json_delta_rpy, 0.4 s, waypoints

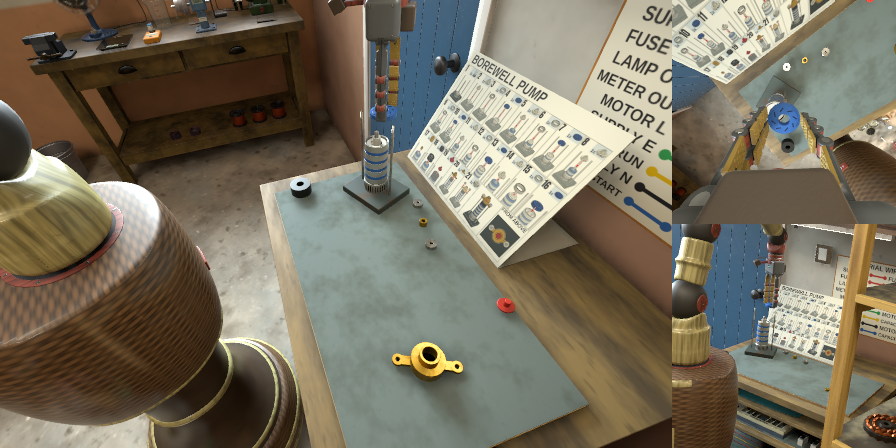R 628 -113 260, 0 -1 -100, -77 -64 0, 52. Base. Camera 218 -561 555, 36 59 -72, 81 -58 -8

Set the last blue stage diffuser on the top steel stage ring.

{"arm": {"position": {"x": 6.5, "y": 27.9, "z": -32.7}, "rotation": {"roll": 0.6, "pitch": -0.1, "yaw": 1.2}, "grip": 0.36}}
